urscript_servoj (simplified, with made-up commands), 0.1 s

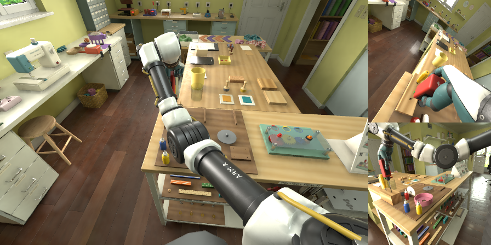R joints 66 -5 59 -20 -89 31, 697 -230 252, 6 6 -100, 85 -53 2, 36, tips 14 21 124, 23 71 126, 6 72 125, -10 43 56, -22 42 51. Torso joints 390. Base. Head -23 42. Camera 78 -36 617, 67 -29 -69, -39 -92 0
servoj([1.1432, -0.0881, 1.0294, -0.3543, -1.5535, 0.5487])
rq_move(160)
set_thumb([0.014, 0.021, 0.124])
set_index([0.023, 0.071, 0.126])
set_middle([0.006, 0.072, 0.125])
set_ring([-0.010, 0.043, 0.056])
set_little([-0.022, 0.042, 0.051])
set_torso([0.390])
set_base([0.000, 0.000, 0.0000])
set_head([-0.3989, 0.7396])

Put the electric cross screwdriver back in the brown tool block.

servoj([1.1279, -0.0875, 1.0355, -0.3548, -1.5444, 0.5508])
rq_move(199)
set_thumb([0.018, 0.055, 0.112])
set_index([0.021, 0.054, 0.121])
set_middle([0.005, 0.057, 0.120])
set_ring([-0.011, 0.043, 0.056])
set_base([0.000, 0.000, -0.0001])
